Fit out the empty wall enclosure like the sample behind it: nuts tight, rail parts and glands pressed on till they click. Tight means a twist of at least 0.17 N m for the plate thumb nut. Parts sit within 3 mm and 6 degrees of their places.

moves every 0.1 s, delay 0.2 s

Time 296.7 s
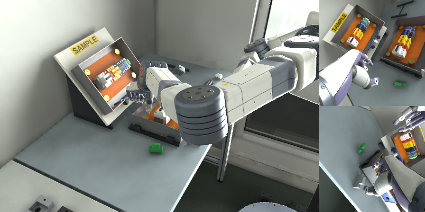C536 R531689473500597525402496518039t515512625i512588625m506544574r490540566l479539559e598637528 L486660471500600500546500411023t515480624i515427625m506457574r490460566l479461560e519593372

Ri508477499
Ri507476499
Ri507476498
Ri507475498
Ri507474498
Ri507474498
R506513497i507473497
R508515498498498494500i507472497e506509500
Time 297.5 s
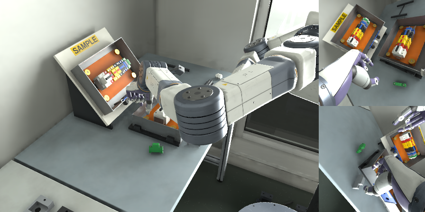C536 R531689474500597525402495518038t515512625i514586625m506544574r490540566l479539559e598637528 L486660471500600500546500411023t515480624i515427625m506457574r490460566l479461560e519593372

R508516499i506471497e508511500
hold
R508516498i506470496
Ri506469496
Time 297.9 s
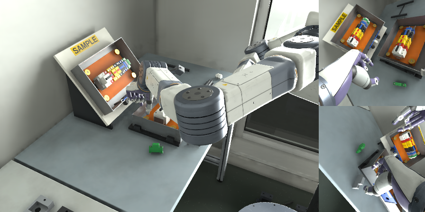C536 R531689474499597525402495518038t515512625i515586625m506544574r490540566l479539559e599639528 L486660471500600500546500411023t515480624i515427625m506457574r490460566l479461560e519593372

Ri506468496
R508520498t500510500i503492501
R508528498i501497500e511516495
R507532499499498492500t500510500i501498501e515521492
R505533502t500509500i503496502e513518493
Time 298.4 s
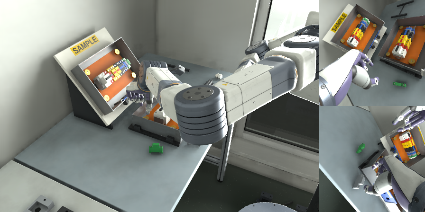C536 R531689473498597525402494518034t515517625i512588625m506544574r490540566l479539559e600639528 L487660471500600500546500411023t515480624i515427625m506457574r490460566l479461560e519593372

R502533503t500509500i504494502e509513496
R500533504t500509500i504494502
Rt500499499i504489503r500500499
R494503500500500499500i504489503 L493504500
